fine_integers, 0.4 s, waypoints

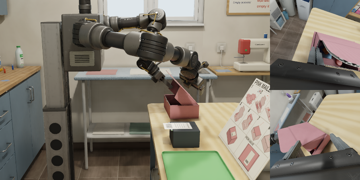R 581 -149 1019, 22 78 -59, 72 -54 -44, 100. L 509 104 965, 71 0 -70, 2 -100 2, 2. Base. Camera 229 -1747 1385, 4 97 -23, 100 -4 -1
58127,-14900,101859,-21465,-8125,-6949,9966,50874,10370,96463,28890,364,12029,230,0,0,0

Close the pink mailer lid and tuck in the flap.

58361,-7539,99320,-19289,-9542,-5840,9965,50950,10453,96405,28844,360,12035,355,1,0,1
